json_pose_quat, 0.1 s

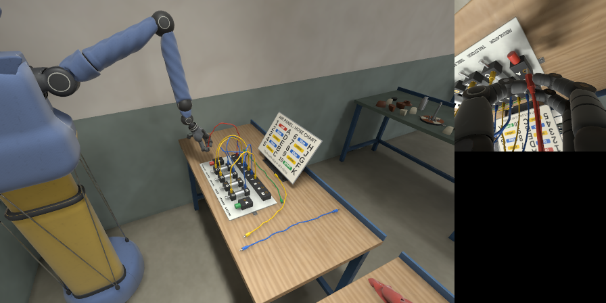R -10 -925 988, -10 -45 -89, 86 -49 16, 4, tips 0 -16 159, 15 13 160, -15 8 159. Base. Camera -1248 -524 1847, 76 -33 -57, -41 -91 -2
{"arm": {"position": [-0.010, -0.925, 0.988], "rotation": [0.181, 0.849, 0.471, -0.156], "gripper": 0.004, "thumb": [0.000, -0.016, 0.159], "index": [0.015, 0.013, 0.160], "middle": [-0.015, 0.008, 0.159]}, "base": [0.000, 0.000, 0.000]}

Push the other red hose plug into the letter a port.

{"arm": {"position": [-0.034, -0.963, 0.971], "rotation": [0.184, 0.852, 0.459, -0.173], "gripper": 0.000, "thumb": [0.000, -0.013, 0.158], "index": [0.015, 0.009, 0.158], "middle": [-0.015, 0.009, 0.159]}}
